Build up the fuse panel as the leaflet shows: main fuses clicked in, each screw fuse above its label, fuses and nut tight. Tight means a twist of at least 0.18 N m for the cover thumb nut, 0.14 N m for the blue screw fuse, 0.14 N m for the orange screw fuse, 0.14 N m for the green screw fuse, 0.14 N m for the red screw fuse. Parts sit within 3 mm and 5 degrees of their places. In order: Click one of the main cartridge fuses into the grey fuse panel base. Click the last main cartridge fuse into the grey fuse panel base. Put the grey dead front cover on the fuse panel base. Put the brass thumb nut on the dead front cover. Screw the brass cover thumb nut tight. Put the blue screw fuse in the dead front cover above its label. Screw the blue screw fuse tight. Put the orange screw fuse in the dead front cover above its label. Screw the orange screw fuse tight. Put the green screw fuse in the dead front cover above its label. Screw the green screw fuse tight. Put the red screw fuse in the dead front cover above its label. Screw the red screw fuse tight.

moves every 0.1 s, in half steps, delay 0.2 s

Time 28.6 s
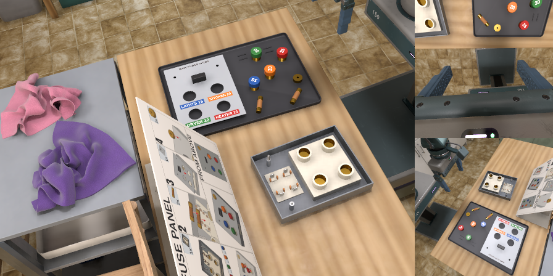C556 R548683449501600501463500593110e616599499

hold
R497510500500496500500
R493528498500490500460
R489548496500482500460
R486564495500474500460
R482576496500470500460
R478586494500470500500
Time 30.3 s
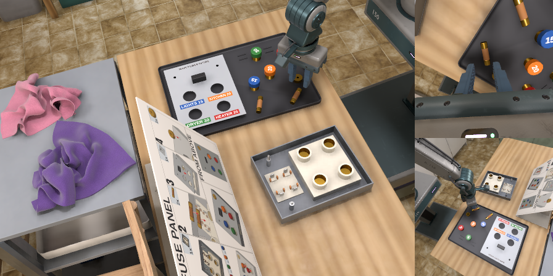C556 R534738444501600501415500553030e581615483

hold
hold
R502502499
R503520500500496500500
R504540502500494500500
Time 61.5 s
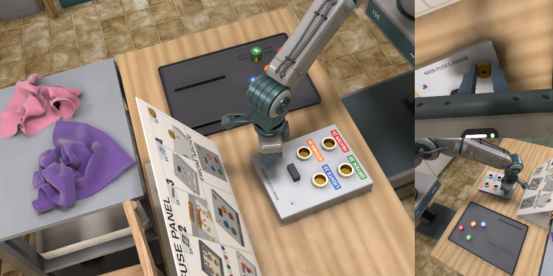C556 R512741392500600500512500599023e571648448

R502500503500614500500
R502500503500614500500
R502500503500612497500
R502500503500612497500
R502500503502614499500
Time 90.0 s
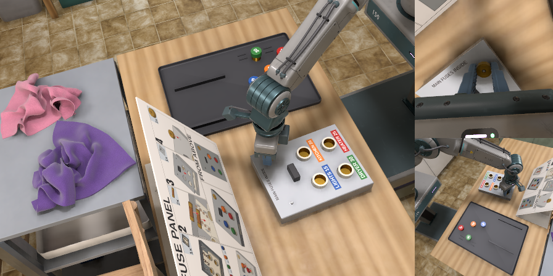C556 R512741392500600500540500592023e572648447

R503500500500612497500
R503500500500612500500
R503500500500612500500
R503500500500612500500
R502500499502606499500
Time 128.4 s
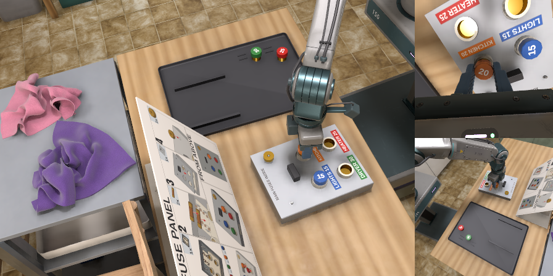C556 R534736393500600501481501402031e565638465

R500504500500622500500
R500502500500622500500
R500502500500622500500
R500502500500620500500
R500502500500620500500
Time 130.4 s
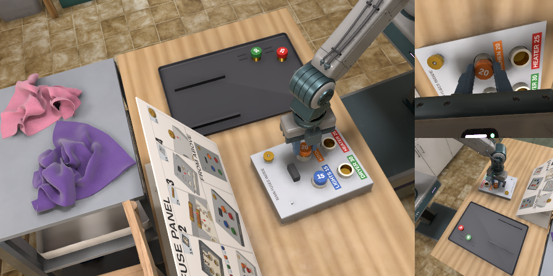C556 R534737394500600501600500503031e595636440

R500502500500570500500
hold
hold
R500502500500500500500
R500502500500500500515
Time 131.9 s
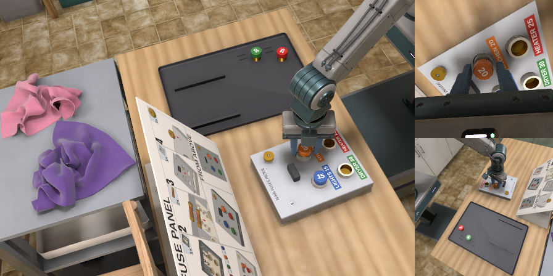C556 R534737393500600501598500519041e593635442

R498500501500382500500
R500498500500380500500
R500498500500380500500
R500500500502382499500
R501500502502382499500
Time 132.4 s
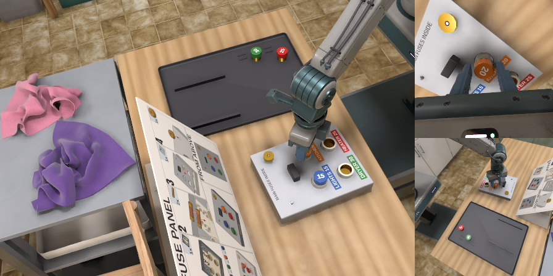C556 R534737393500600501525499597041e586633448

R500500500500380500500
R498500501500380500500
R500500500500382500500
R500500500502382499500
R501500502502380499500
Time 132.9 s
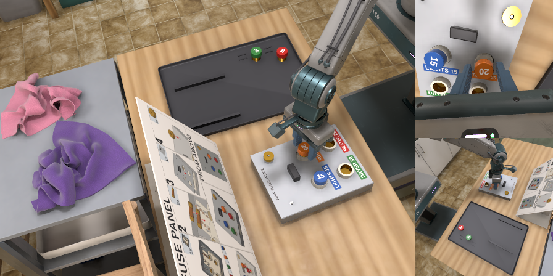C556 R534737393500600501424499565041e578633454

R500500500500380500500
R500500500500382500500
R500500500500382500500
R500500500500380500500
R501500502502380499500
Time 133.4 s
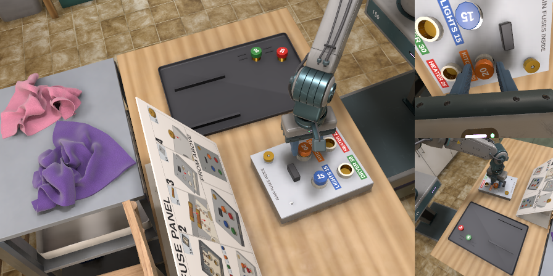C556 R534737393500600501409500460041e571635461

R501500502502382499500
R500500500500382500500
R500500500500380500500e467520526
R500500500500380500500
R498500501500382500500
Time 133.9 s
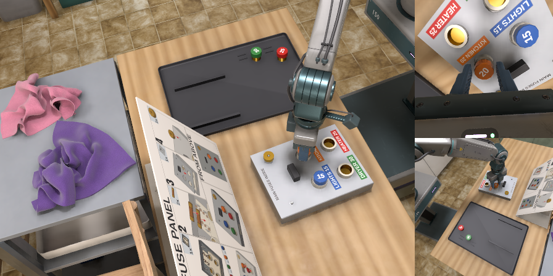C556 R534737393500600501497501400041e563639467

R500500500500382500500
R500500500502390499500
R500500500500430500500
R500500500499474498500
hold
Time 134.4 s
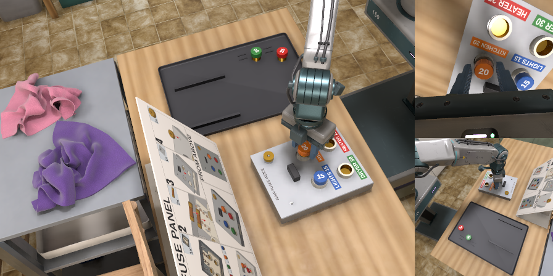C556 R534737393500600501580501441041e557644471

R500500500
R502500499500502500460
hold
hold
hold
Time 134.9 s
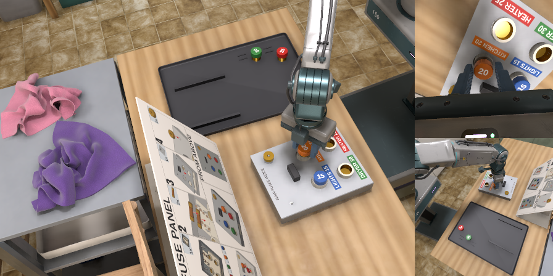C556 R534737393500600501581500442031e556645471

R500500500500508500500
R500500500500550500500
R500500500500594500500
R500500500500614500500
R500500500500618500500
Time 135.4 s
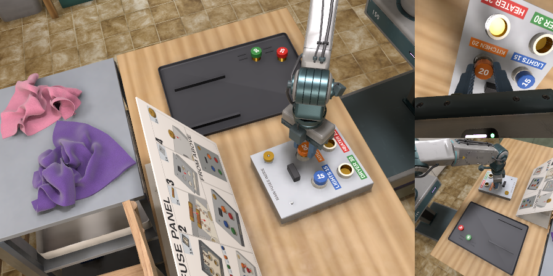C556 R534737393500600501555501417031e558643470

R500500500501620502500
R500500500501620502500
R500500500500620500500
R500500500500620500500
R500500500500620500500
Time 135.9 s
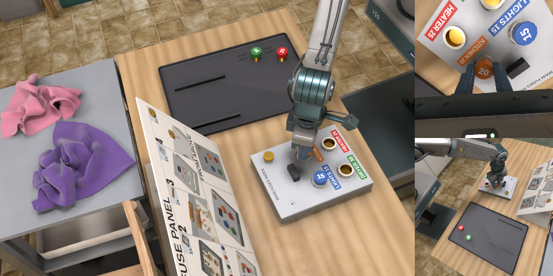C556 R534737393500600501449501414031e566637464

R500500500500618500500
R500500500500618500500
R500500500500620500500
R500502500500620500500
R500502500500618500500
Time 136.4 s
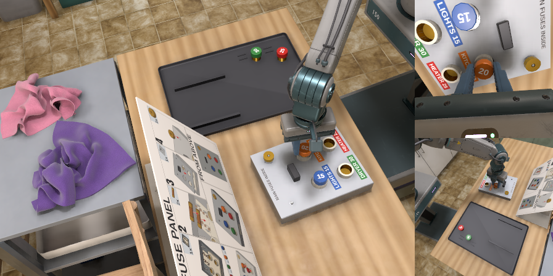C556 R534738393500600501400500509031e574634458

R501502502500618500500
R501502502500620500500
R501502502500620500500
R500502500500620500500
R500502500500620500500
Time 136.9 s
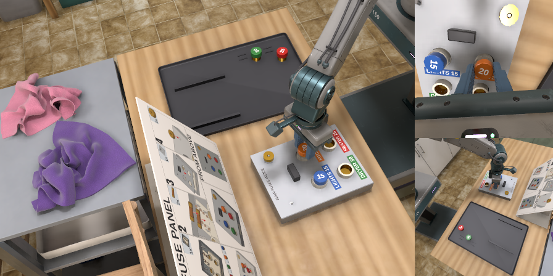C556 R534738393500600501464499593031e581633452

R500502500500618500500
R500502500500618500500
R500502500500620500500
R500502500500620500500
R500502500500618500500
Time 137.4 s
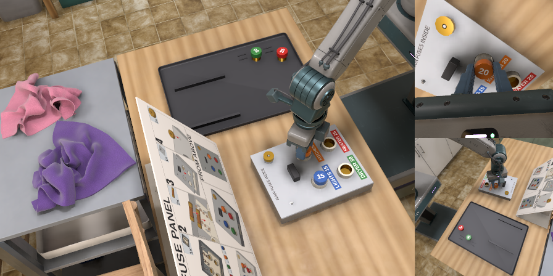C556 R534738393500600501569499573031e589634445

R500502500500618500500
R500502500500620500500
R500504500500620500500
R500504500500612500500
R500502500500570500500
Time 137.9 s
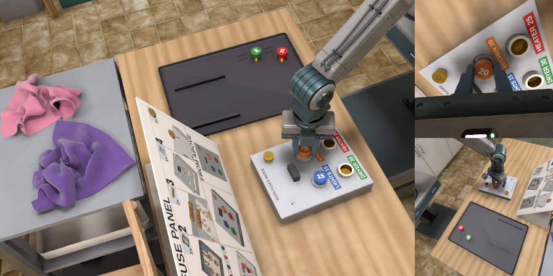C556 R534738393500600501595500470031e596637439

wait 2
R500502500500500500500
hold
R500502500500500500514
R500502500500500500510
hold
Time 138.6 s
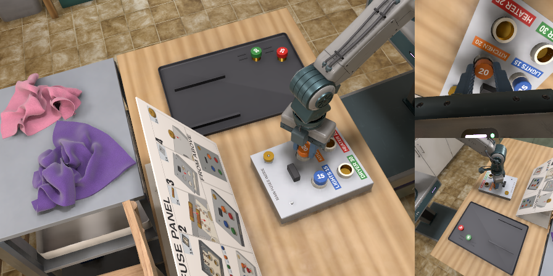C556 R534738393500600501581500442031e598638437

hold
R501500502500490500500
R500500500500450500500
R500500500500406500500
R498498501500384500500
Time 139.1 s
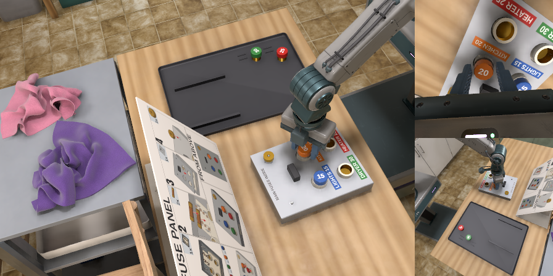C556 R534738393500600501585500448041e597638438

R500498500500380500500
R500498500500382500500
R500500500500382500500
R500500500500380500500
R500500500500380500500
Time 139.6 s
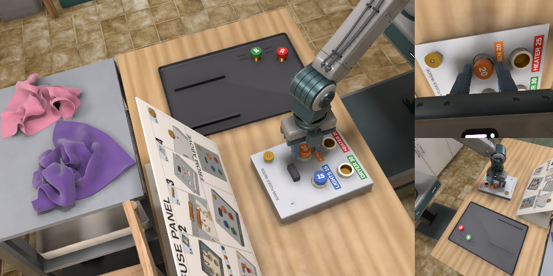C556 R534738393500600501586500550041e590635444

R500500500500382500500
R500500500502382499500
R500498500502380499500
R500500500500380500500
R500500503500382500500
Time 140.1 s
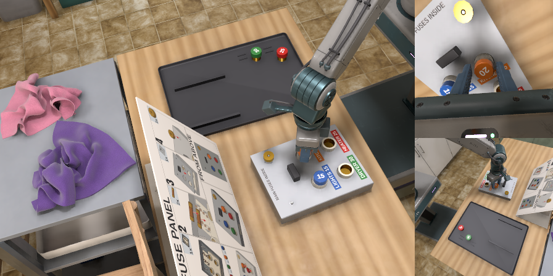C556 R534738393500600501492499600041e583634450

R501500502500382500500
R500500500502380499500
R500500500502380499500
R500500500500382500500
R500500500500382500500
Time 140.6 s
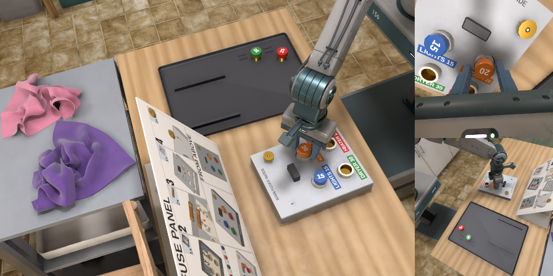C556 R534738393500600501407499536041e575634457

R498498501500380500500
R500500500500380500500
R501500502500382500500
R500500500502382499500
R500500500502380499500
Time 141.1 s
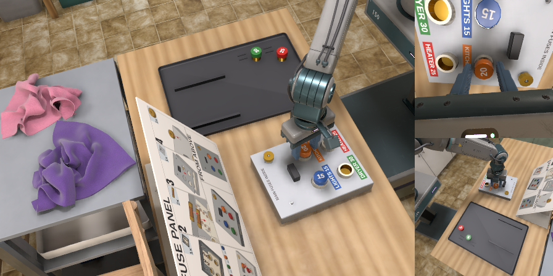C556 R534738393500600501427500431041e567637463

R500500500500380500500e467520526
R500500500500382500500
R500500503500382500500
R500500500500380500500
R500500500500388500500
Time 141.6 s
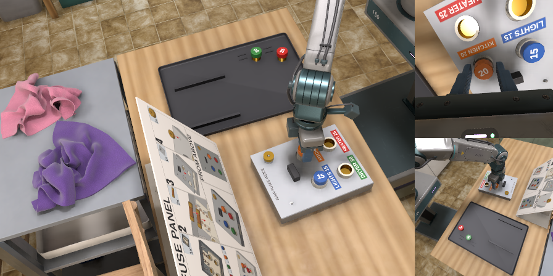C556 R534738393500600501530501405041e559642469

R500500500499432498500
R500500500499476498500
R500500500500496500500
hold
R500500500500502500460
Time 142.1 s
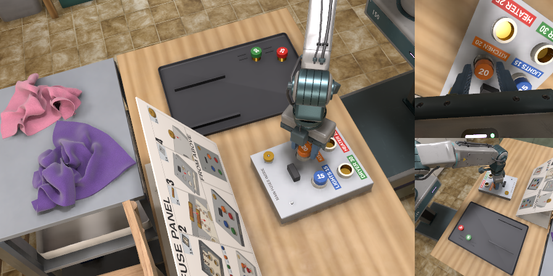C556 R534738393500600501582500442041e556645471

hold
R500498500500500500500
hold
R500498500500508500500
R501498502500550500500
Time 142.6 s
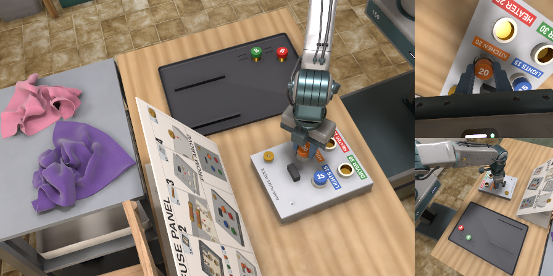C556 R534738393500600501581500442031e556645471

R501500502500594500500
R500500500500616500500
R500500500500620500500
R500500500500620500500
R500500500500618500500
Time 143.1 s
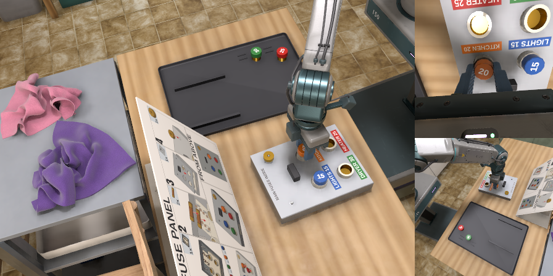C556 R534738393500600501514501401031e561641467

R500500500500618500500
R500500500500620500500
R500500500500620500500
R500500500500620500500
R500500500500620500500
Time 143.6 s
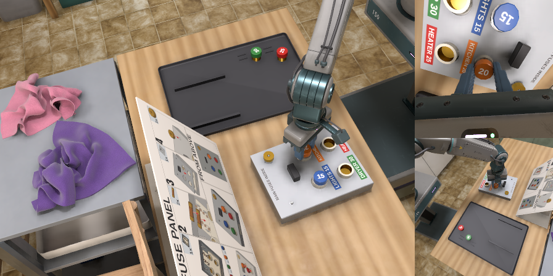C556 R534739393500600501417501444031e569637461

R500500500500618500500
R500500500500618500500
R500500500501620502500
R500500500501620502500
R500500500500618500500
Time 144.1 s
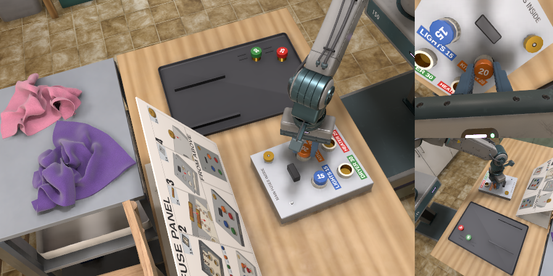C556 R534739393500600501414500551031e577634455

R500500500500618500500
R500500500501620502500
R500500500500620500500
R500500500500620500500
R500500500501620502500
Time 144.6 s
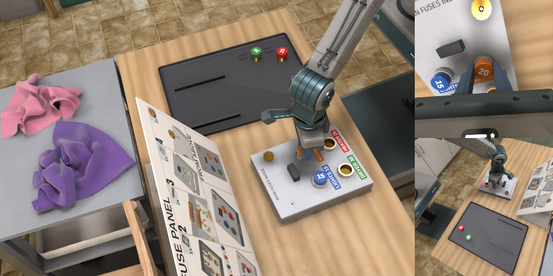C556 R534739393501600501509499600031e584634449

R500500500501618502500
R500500500500618500500
R500500500500620500500
R500500500500620500500
R500500500500618500500
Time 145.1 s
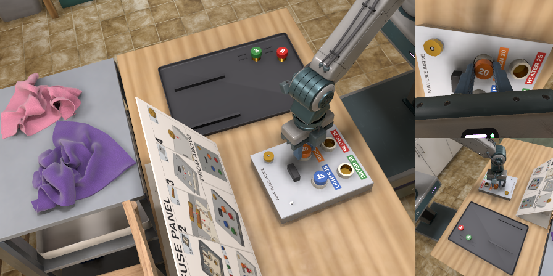C556 R534739393500600501593499535031e592636442

R500500500500618500500
R500500500500614500500
R500500500500584500500
R500500500500548500500
R501500502500522500500
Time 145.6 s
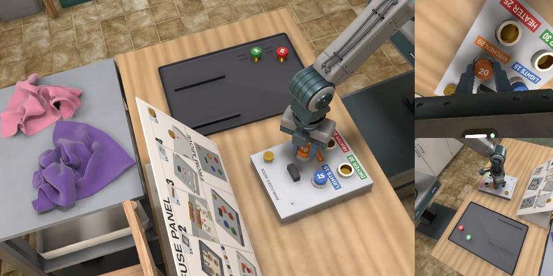C556 R534739393500600501580500440031e598639436

hold
hold
R501500502500522500500
R501500502500540500500e518512484
R500500500500532500500
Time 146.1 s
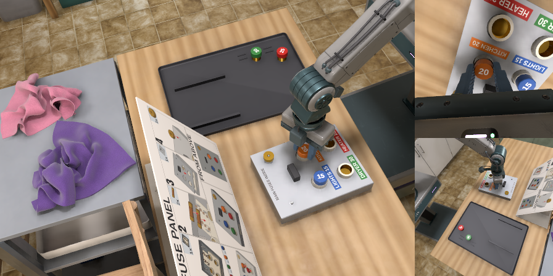C556 R534739393500600501570500429031e599639436

R500500500
hold
hold
R500500500500502500515
R500500500502502499511e506506495
Re508508491
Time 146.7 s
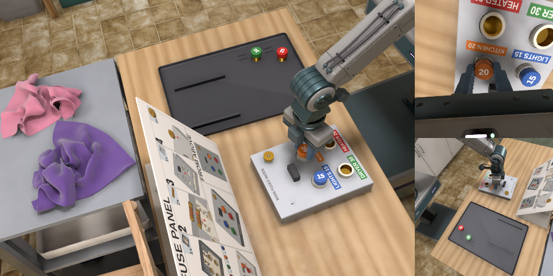C556 R534739393500600501561500420030e601640434

hold
R500490503
R500474503e511494501
R498456504498492501500
R497440510500476500500
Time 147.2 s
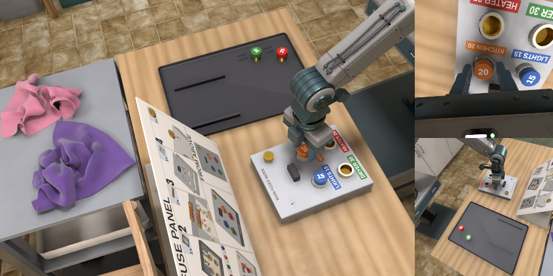C556 R534737393501600501560501420041e603641433

R492438532500458500505
R484450558500442500500
R478466576500430500500
R474480584500426500500
R474492587500426500500
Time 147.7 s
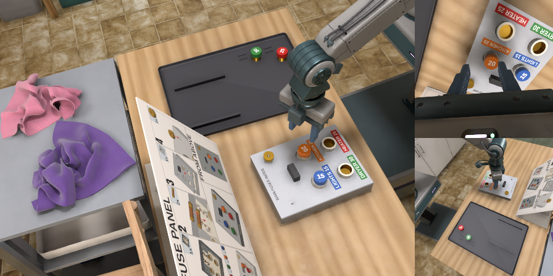C556 R531724402500600501584501446046e602629443

R475498588500426500500
R475504588502424499500
R475508588502424499500
R475510588500426500500
R475512588500426500500
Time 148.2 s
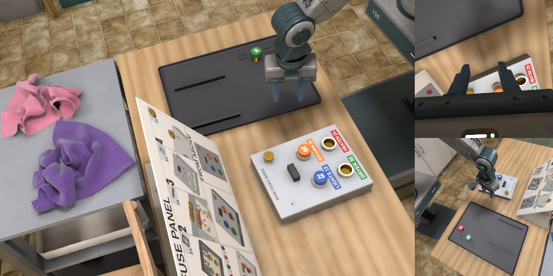C556 R524723426500600501599500514046e594620457

R477514587500424500500
R475516585500424500500
R475518585500426500500
R475520585501426502500
R475522585501426502500
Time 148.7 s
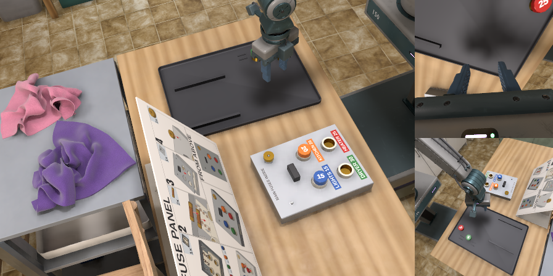C556 R518726449501600500566499575046e586617471

R475524585500424500500
R476526583500428500500
R476526577500436500500
R481526566502448499500
R485522555502462499500
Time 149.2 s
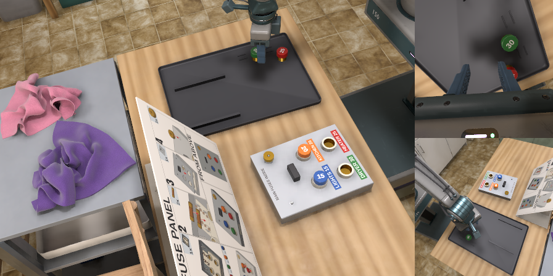C556 R511733472500600500504500600046e577617485

R490514536501476502500
R497506515
R500502503500498500500
hold
hold
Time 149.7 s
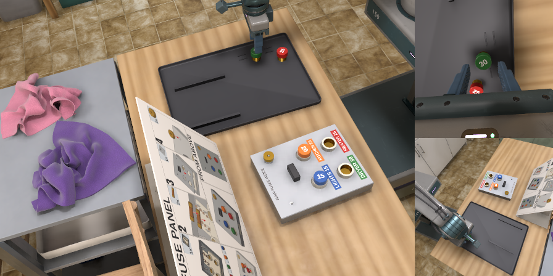C556 R509737482500600501479500598046e573619489

R500518497
R500536497
R502540499
R500530500
R500516500
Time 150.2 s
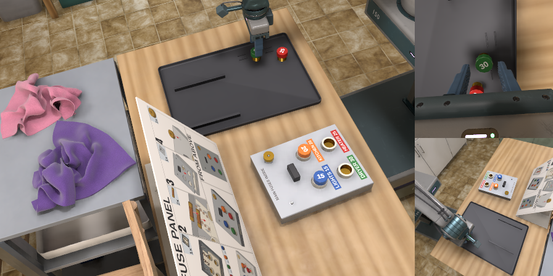C556 R508742482501600501479500598046e570621488

R500504500
hold
R500498500500500500460
R500500500500500500460
R500500500500500500460
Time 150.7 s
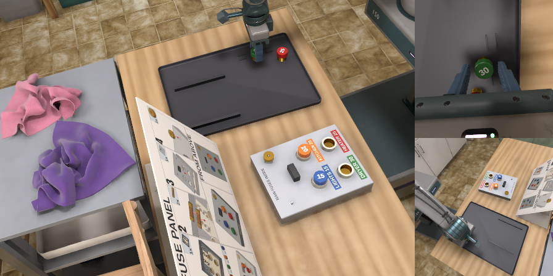C556 R509745482501600500479500598046e569622488

R500500500500500500490
R500500500500500500490
R500500500500500500490
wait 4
R500486500
R500470500500498500500
R500454500500486500500
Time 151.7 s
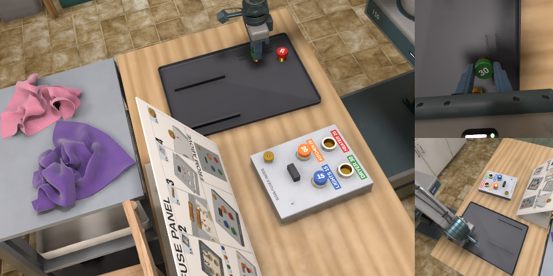C556 R509745482501600501479500598031e569622488

R502444496500468500500
R509442483500448500500
R519446462500434500500
R526456449500428500500
R527468441500428500500
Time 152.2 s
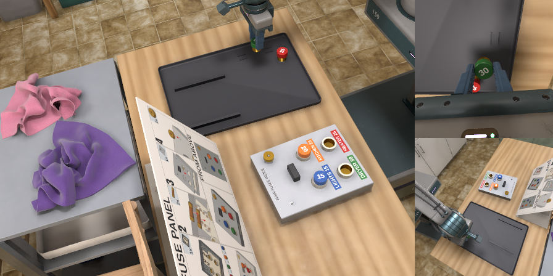C556 R510732479500600500451500587031e577615492

R529476437500428500500
R531480435500426500500
R532482434500426500500
R532486434500426500500
R532490434500426500500
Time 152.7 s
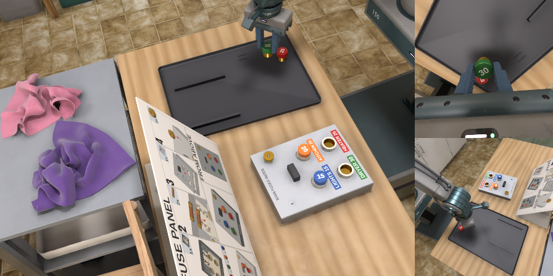C556 R518724463500600500407500536031e583612491

R532492434500428500500
R531492433500428500500
R531494433500426500500e502504480
R532496434500426500500
R534496433500426500500
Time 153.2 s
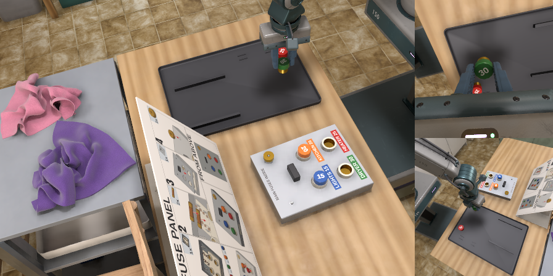C556 R526721445500600501405500468031e584612488

R532498434500426500500
R531500433500428500500
R531502433500428500500
R534502433500426500500
R532502434500426500500
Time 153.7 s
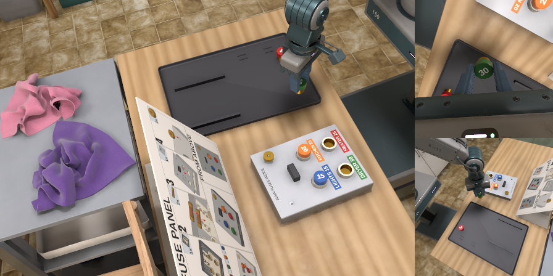C556 R535721426500600501448501414031e582615483

R532506434499426498500
R531508433499426498500
R531508433498428501500
R532508434498428501500
R532512434500426500500
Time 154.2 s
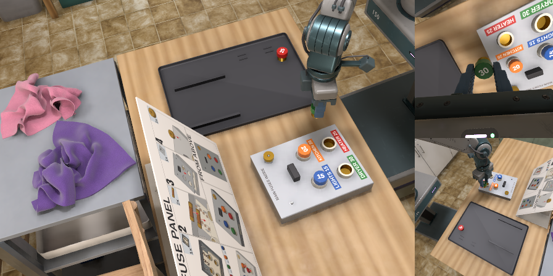C556 R543722408501600501516501401031e577621476

R532514434500426500500
R531516435500428500500
R530518438500434500500
R527522443500442500500
R521520453497456500500
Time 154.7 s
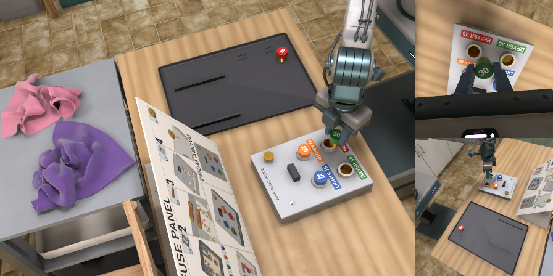C556 R552726390500600501575501434031e571630466

R517516466497470500500
R509508483500484500500
hold
hold
hold
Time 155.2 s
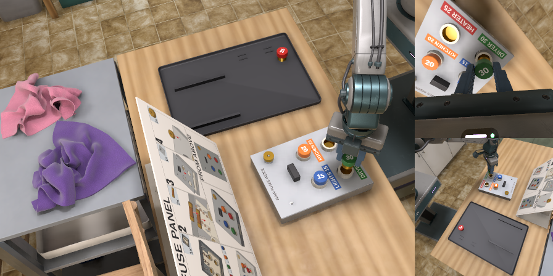C556 R556730381500600501592500460031e570636460

hold
R498514501
R497526500
R497526500
R500518500
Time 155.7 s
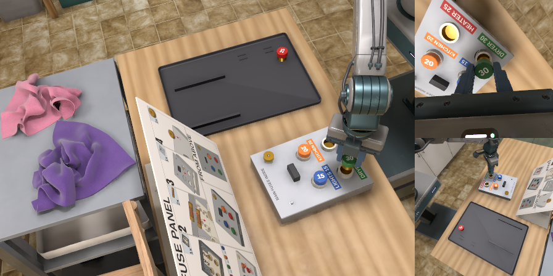C556 R556732381500600501592500460031e569637460

R501514502
R500512500
hold
hold
R500506503500550500500
